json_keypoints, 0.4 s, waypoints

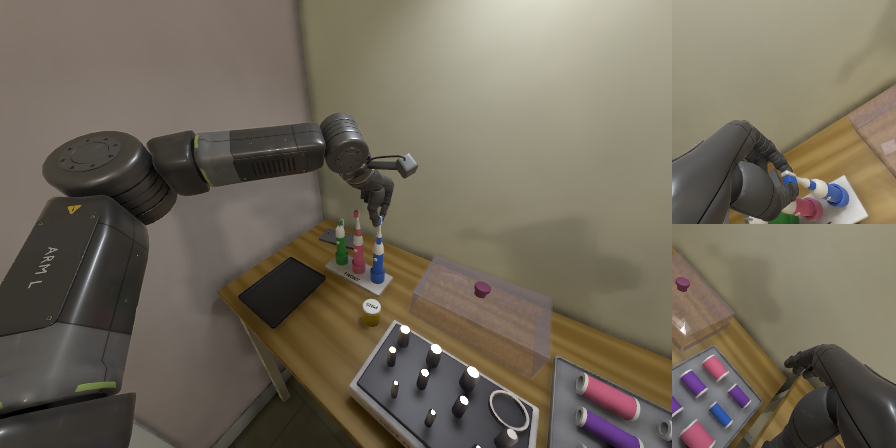R 380 -374 257, 0 0 -100, 100 0 0, 96, tips 15 -12 123, 21 106 124, 4 106 125, -13 107 122, -28 104 102. L 598 144 215, 1 0 -100, -97 23 -1, 1, tips 15 -34 124, 16 -57 125, 6 -45 63, -10 -43 56, -22 -42 51. Base. Head 24 25. Camera 163 37 500, 74 38 -55, 41 -91 -7
{"right": {"points": [380.3, -374.2, 377.1, 322.0, -374.0, 257.3, 438.0, -374.0, 257.0], "thumb": [15.0, -12.0, 123.1], "index": [21.1, 105.6, 124.2], "middle": [4.0, 106.3, 125.3], "ring": [-12.5, 106.7, 121.6], "little": [-28.1, 104.3, 102.2]}, "left": {"points": [596.6, 144.0, 335.2, 587.3, 146.6, 215.1, 608.2, 141.8, 215.3], "thumb": [15.4, -34.4, 123.6], "index": [16.4, -56.8, 125.2], "middle": [6.4, -44.8, 62.6], "ring": [-10.1, -43.2, 56.0], "little": [-22.3, -41.9, 51.2]}, "base": [0.0, 0.0, 0.000], "head": [0.426, 0.433]}

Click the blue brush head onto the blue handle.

{"right": {"points": [380.5, -373.7, 377.8, 322.4, -373.6, 257.8, 438.4, -373.6, 257.7]}, "left": {"points": [596.6, 144.1, 340.5, 588.1, 146.4, 220.4, 607.6, 141.9, 220.6], "thumb": [20.6, -67.5, 107.8], "index": [22.7, -23.9, 106.4], "middle": [6.3, -45.0, 63.3], "ring": [-10.2, -43.3, 55.8], "little": [-21.2, -40.9, 51.2]}, "base": [-0.2, 0.4, 0.000], "head": [0.420, 0.433]}
